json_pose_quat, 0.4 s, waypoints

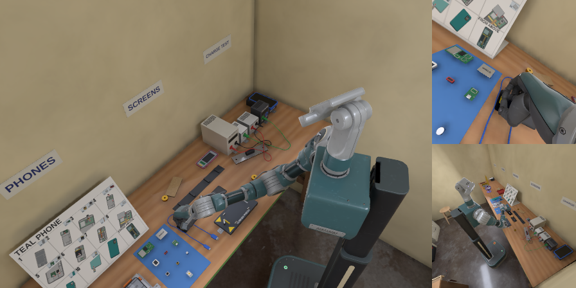R 581 92 12, 6 17 -98, 97 -26 1, 0, tips 17 39 107, 19 51 108, 6 44 74, -10 40 66, -22 39 60. Base. Camera 125 632 1226, 29 -63 -72, -93 -35 -7
{"arm": {"position": [0.581, 0.092, 0.012], "rotation": [0.051, -0.789, -0.608, -0.077], "gripper": 0.000, "thumb": [0.017, 0.039, 0.107], "index": [0.019, 0.051, 0.108], "middle": [0.006, 0.044, 0.074], "ring": [-0.010, 0.040, 0.066], "little": [-0.022, 0.039, 0.060]}, "base": [0.000, 0.000, 0.000]}

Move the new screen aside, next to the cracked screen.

{"arm": {"position": [0.582, 0.092, 0.018], "thumb": [0.018, 0.042, 0.105], "index": [0.019, 0.049, 0.107], "middle": [0.006, 0.044, 0.071], "ring": [-0.010, 0.040, 0.063], "little": [-0.021, 0.039, 0.057]}}
